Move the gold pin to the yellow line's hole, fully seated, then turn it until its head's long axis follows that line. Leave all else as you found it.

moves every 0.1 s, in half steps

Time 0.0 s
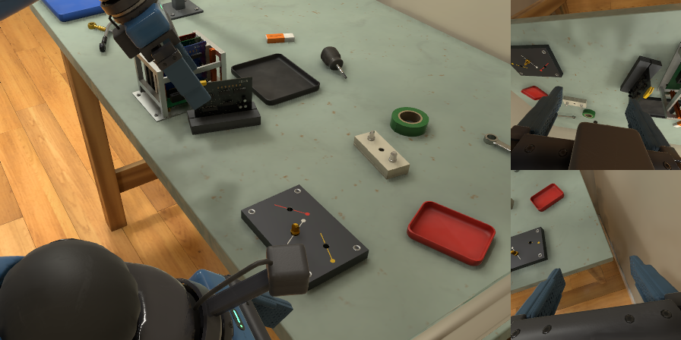C540 R516599309562573528541501409094e403547269 L482591410547588506473509596094e384557372

L500500500500500500460
L504498496504508500460
L512496488512522502460
L519496477522540503500
L527496469530556505460
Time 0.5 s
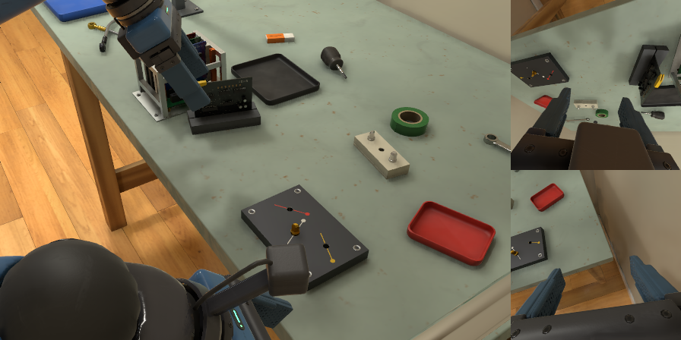C540 R515599309562573528541501409094e403547270 L485591406547588506495496600064e385558374

L533496463534564507460
L535498461534564507469
L535498459532564507500
L535500459532566507500
L535502459534566507500
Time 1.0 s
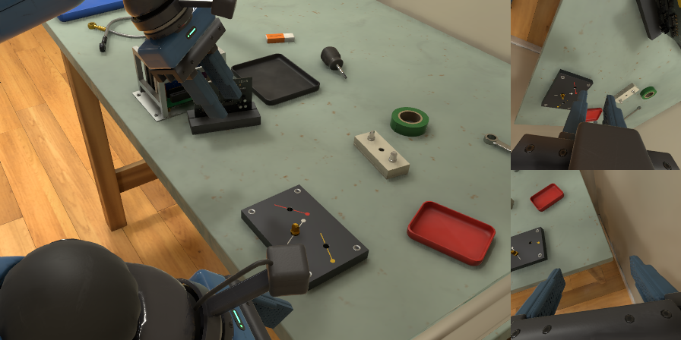C540 R516599309562573528541501409094e403547270 L494590396545589506549469582026e392558377

L537502459534566507500
L537506459532566507500
L535508459532566505500
L533510459532566505500
L533512461532566507500
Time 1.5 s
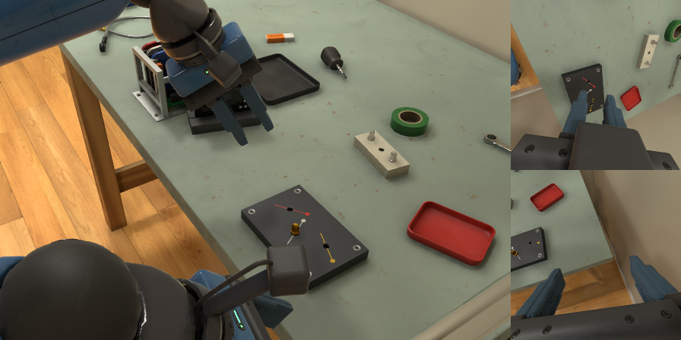C540 R516599309562573528541501409094e403547269 L505593383544589507588455516026e400559379

L531514463532566507500
L531516465532566507500
L529518467530566507500
L527522469530568507500
L523526473532568507500
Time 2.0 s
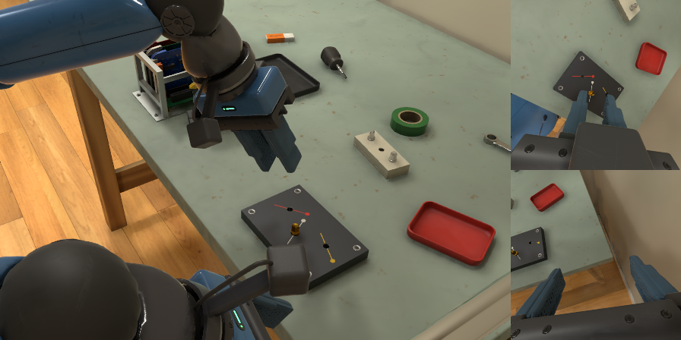C540 R516599309562573528541501409094e403547269 L513598374543590507578467447026e408558378

L521528475532566507500
L517532477530566507500
L515534481530566507500
L512534486528560507500
L508530492524552505500
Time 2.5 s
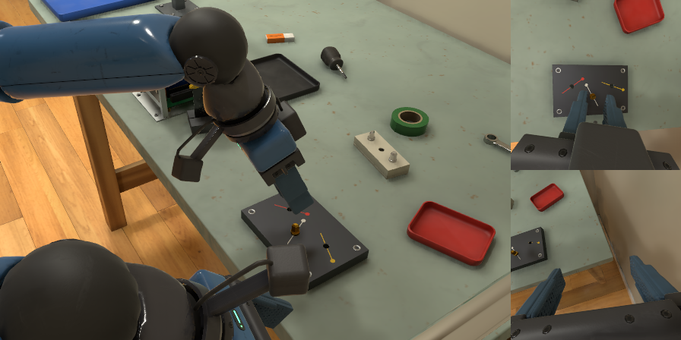C540 R516599309562573528541501409094e403547269 L517608369541591508533493406026e414557376

L504522496516538503500
L500514496510522502500
L500506498506512502500
hold
hold
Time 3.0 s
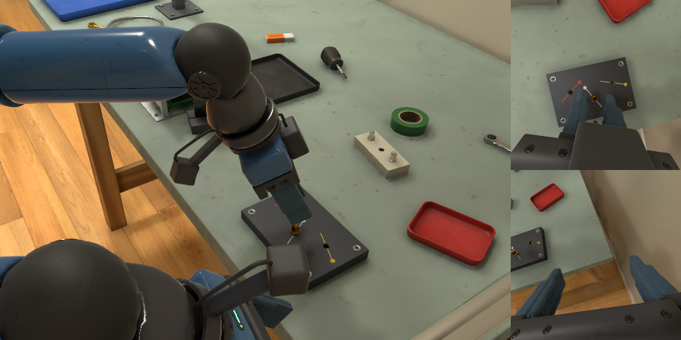C540 R516599309562573528541501409094e403547270 L517610368541591508518500402026e415557376

L500502500
L500514500
L500524500
L500530500
L500530500
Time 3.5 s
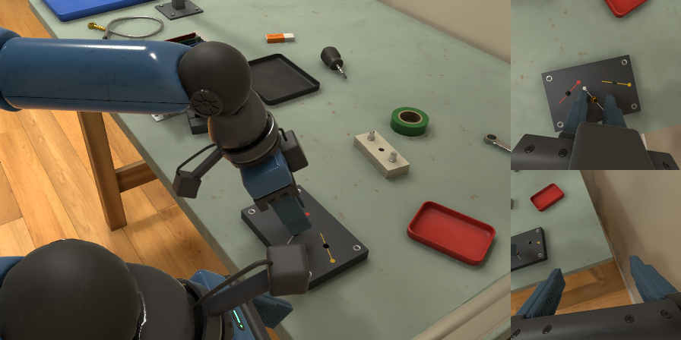C540 R516599309562573528541501409094e403547270 L518616368541591508518500402026e415557376

L500524500
L500518500
hold
hold
L500500500500500500474
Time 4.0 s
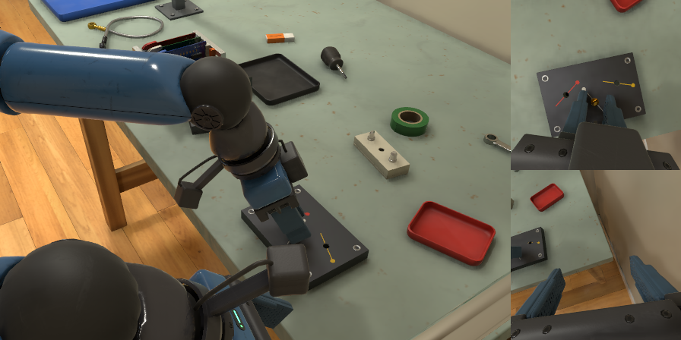C540 R516599309562573528541501409094e403547270 L518619368541591508518500402026e415557376

hold
hold
hold
hold
hold
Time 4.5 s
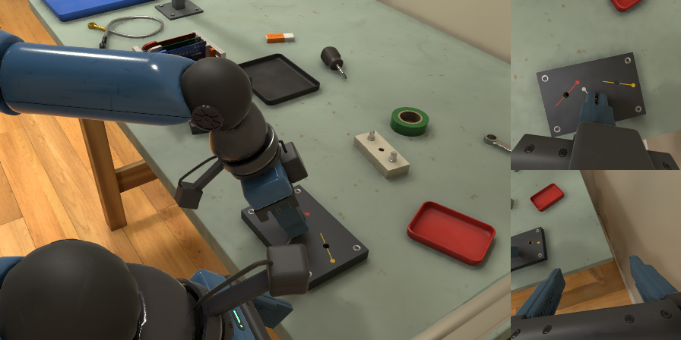C540 R516599309562573528541501409094e403547270 L518619368541591508518500402005e415557376

hold
hold
L500492500500500500504
L500484500
L498480500
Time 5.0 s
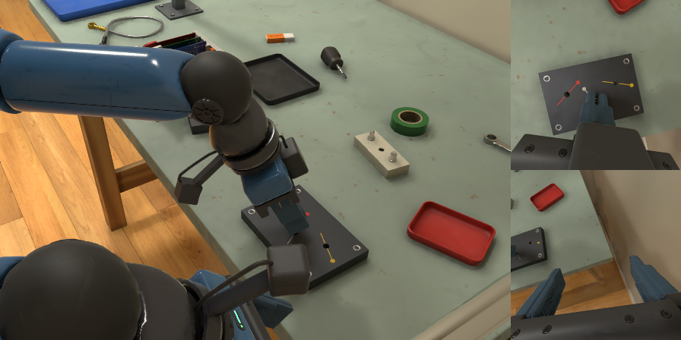C540 R516599309562573528541501409094e403547270 L518617368541591508518500402005e415557376

L500478500
L508478496
L518482491
L528490485
L533496479
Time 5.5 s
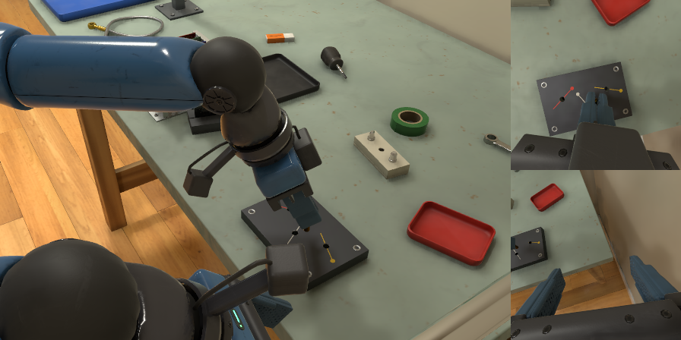C540 R515599309562573528541501409094e403547270 L522613365541591508518500402005e418556375

L533502481
L529506483
L518508489
L506510496
L500506500
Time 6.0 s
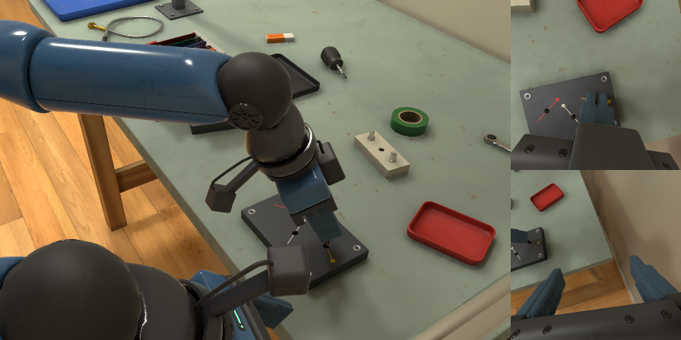C540 R516599309562573528541501409094e403547269 L527615362541591508518500402005e425554373

hold
hold
hold
L500500500
L500504500
L500510500
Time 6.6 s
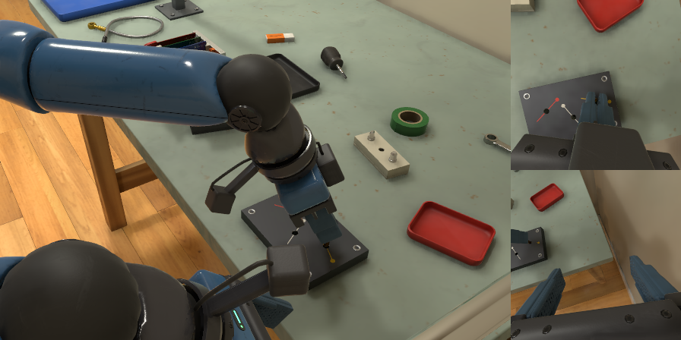C540 R516599309562573528541501409094e403547270 L527616362541591508518500402005e425554373

L500510500
L500510500
L500510500
L500510500
L500510500
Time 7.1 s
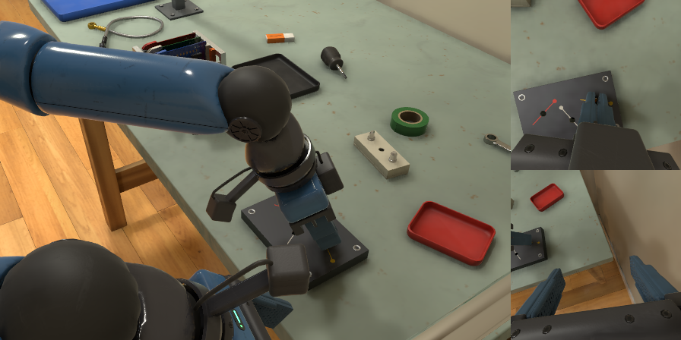C540 R516599309562573528541501409094e403547270 L527619362541591508518500402005e426554373

L500510500
hold
hold
hold
L500504500500508500500
L500504500500520500500
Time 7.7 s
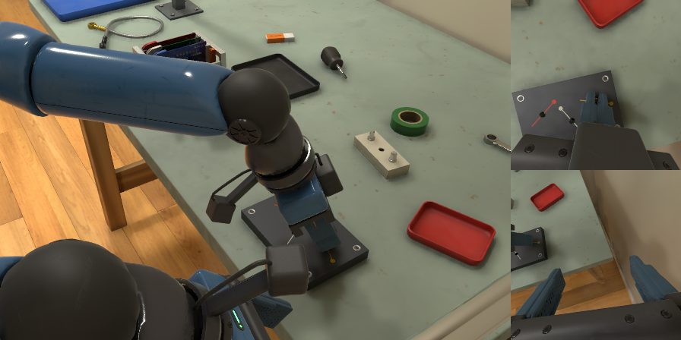C540 R515599309562573528541501409094e403547270 L527619362541591507516500401005e426554373

L500504500500528500500
L500504498500534500500
L500504498500538502500
L500504498500538502500
L500504498500538500500
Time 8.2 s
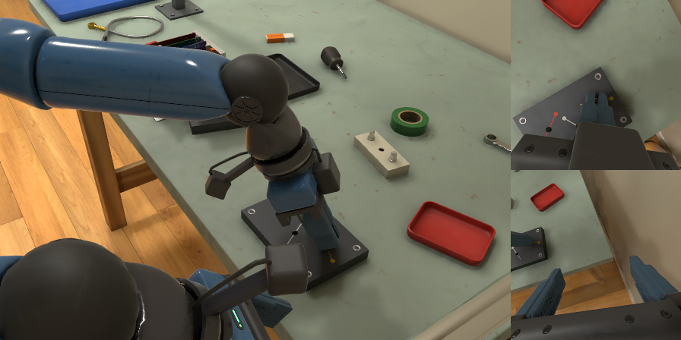C540 R515599309562573528541501409094e403547270 L527619362541591493484500401005e425554375

L500504498500538500500
L500504500500536500500
L498504500500536500500
L498504498500538502500
L498504498500538502500
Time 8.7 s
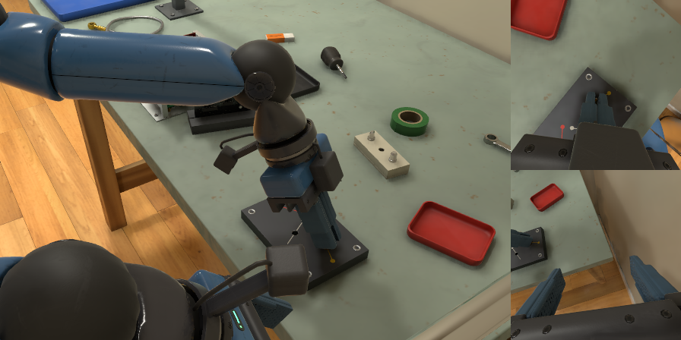C540 R515599309562573528541501409094e403547270 L527619362536591479450500414005e427554377

L498504498500536500500
L498504498502536500500
L498502498502538502500
L498502500500536500500
L498502500500530500500
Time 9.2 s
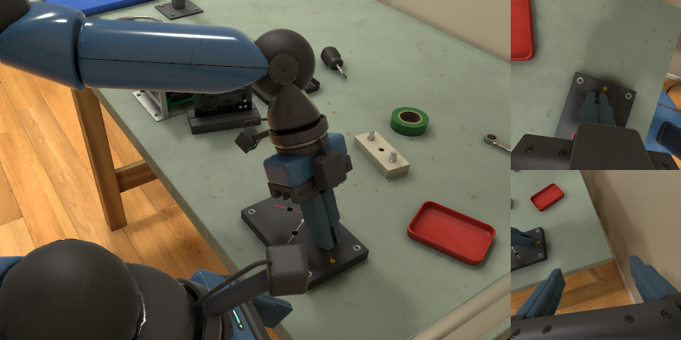C540 R515599309562573528541501409094e403547269 L527619362528591469425500434005e433552379

L498502500500520500500
L500502500500510500500
hold
hold
L500502500500500500540
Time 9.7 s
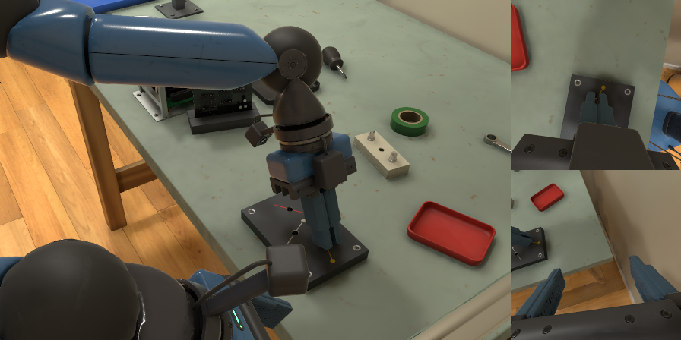C540 R515599309562573528541501409094e403547269 L527619362524591465417500444005e435551380

L500500500500500500540
L500500500500500500540
L500498500500500500540
L500498500500500500540
L500498500500498500540
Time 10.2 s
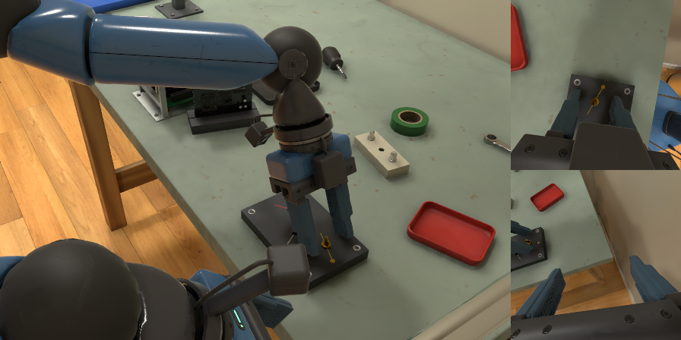C540 R516599309562573528541501409094e403547270 L527619362523591465417500445045e435551380

L500496500500498500540
L500494500500500500540
L498480500500500500530
L496464500500500498500
L488448500500500492500
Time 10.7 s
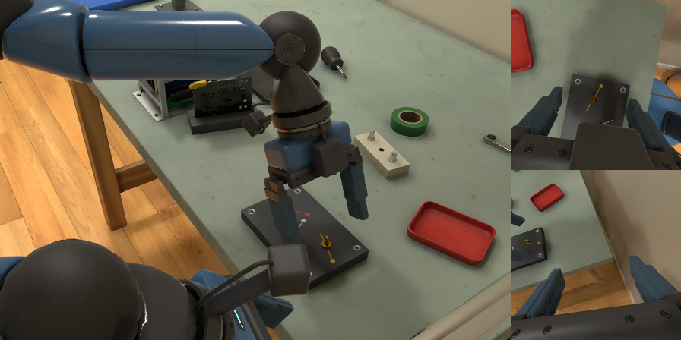C540 R516599309562573528541501409094e403547270 L526613362525590465417501444094e433551380

L480436501500500486500
L472440503497500484500
L470452503497500484500
L482474501498500490500
L496492500
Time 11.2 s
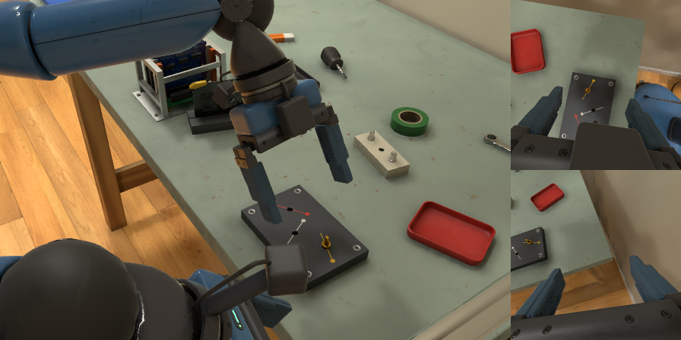C540 R515599309562573528541501409094e403547270 L520601362535586464418510444094e420556380

hold
hold
hold
hold
hold
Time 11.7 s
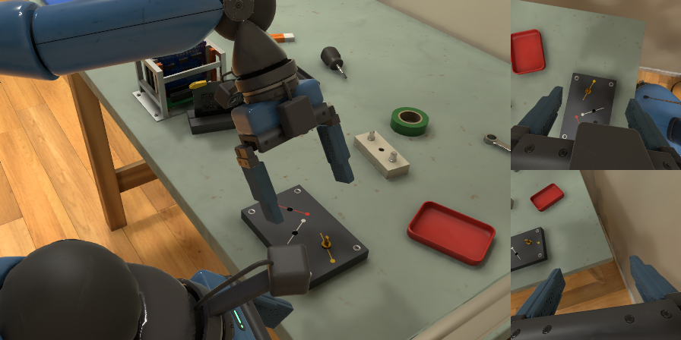C540 R516599309562573528541501409094e403547270 L520601362535586464418510444094e420556380

hold
hold
hold
hold
hold
hold
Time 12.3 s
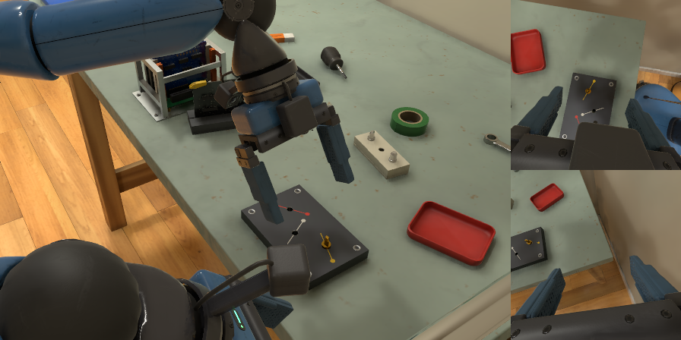C540 R516599309562573528541501409094e403547270 L521601362535586464418510444094e420556380

hold
hold
hold
hold
hold
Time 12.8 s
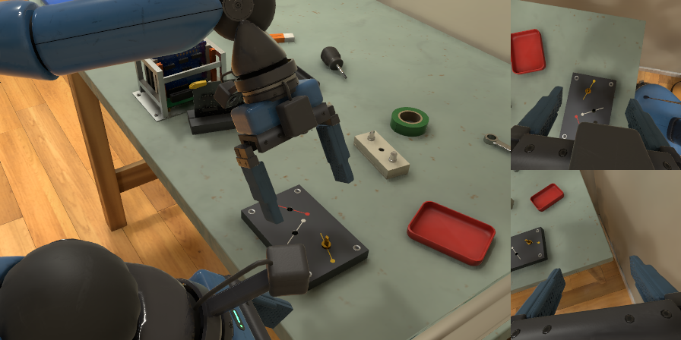C540 R516599309562573528541501409094e403547270 L520601362535586464418510444094e420556380

done
